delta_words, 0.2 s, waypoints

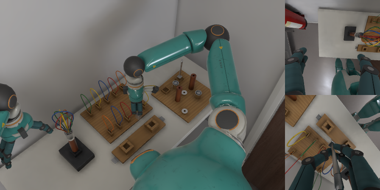R -21 982 676, 3 100 -4, 4 -4 -100, 0, tips 0 -7 145, 12 10 147, -12 3 144. L -338 802 421, -2 100 1, 70 1 72, 126, tips 0 75 145, 12 -74 147, -12 -74 147. Base. Camera 1155, 0 80 60, 100 0 0

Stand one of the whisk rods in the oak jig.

R left 23 down 25 near 41 tipnear 1 cw 1 tipright 1t500506497i500490496m500499500 L down 1 tipaway 0 B500500500
